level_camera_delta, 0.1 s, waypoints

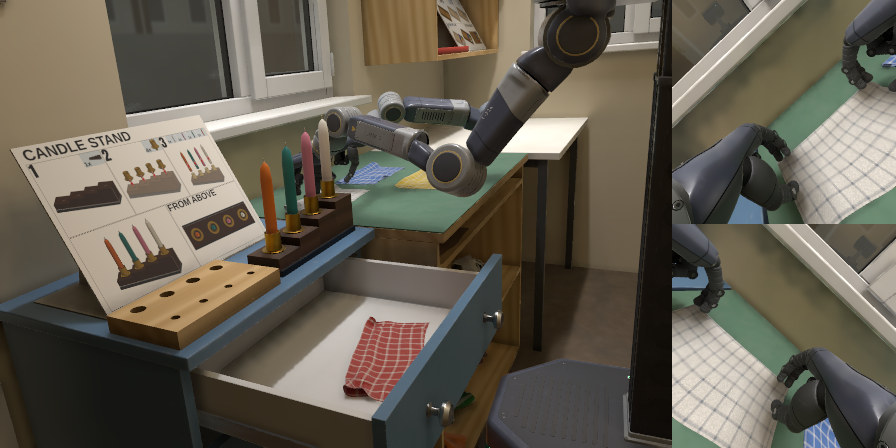R -12 319 1513, -18 98 7, -92 -19 33, 26, tips 16 28 123, 23 70 125, 6 69 124, -10 40 64, -21 40 58. L -103 318 1340, -15 98 12, 78 19 -60, 37, tips 15 -22 124, 23 -73 125, 6 -73 125, -10 -40 66, -22 -39 59. Base. Camera 1121, -2 29 96, 100 8 0

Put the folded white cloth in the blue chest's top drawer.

R494500503499500496512t499491501i501505500m500505501r500500502l500499502 L494500502497500496503t500503500i500500500m500499500r500500500l500500500 B500499500
